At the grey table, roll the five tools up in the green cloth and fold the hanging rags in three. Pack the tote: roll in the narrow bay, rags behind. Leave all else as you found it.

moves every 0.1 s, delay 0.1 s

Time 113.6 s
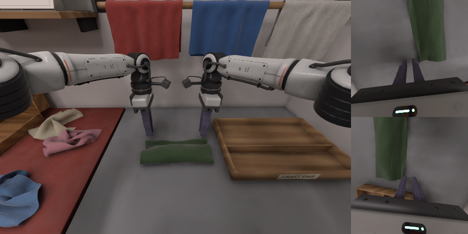C537 R524594356495599489499511599032e570520301 L470594356505600492501492400018e423515299

R493476493506500499510 L472473494514500499508
R488477489505500499500 L465477492513500498500
R484482485503500498510 L460483492511500499504
R481487484502500498500 L458487493511500499500
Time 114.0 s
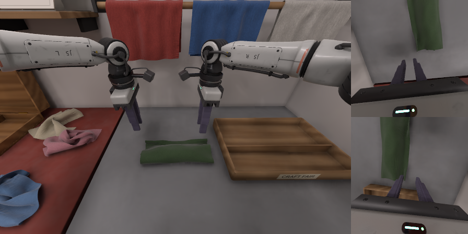C536 R521585352497600497500503600053e572513298 L457583354507599512501512401030e401506288

R479490483502500498511 L459487494511501499500e458493466
R478493482 L461484496513501500500
R477496481500500500511 L464483499515500501500
R477499481 L471485500515499501500
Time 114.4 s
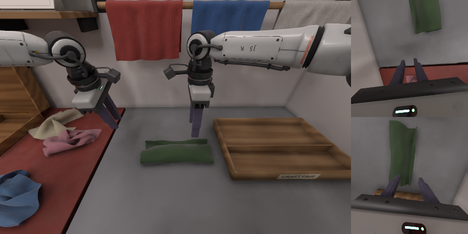C537 R511581345500600499500501600074e569508297 L439576351507595531500532405030e383505272

R477502481500500500509 L479487500513500500500
R480504483 L485490500510500500500
R483504485500500500504 L490493500507500500500
R487504489 L495497500
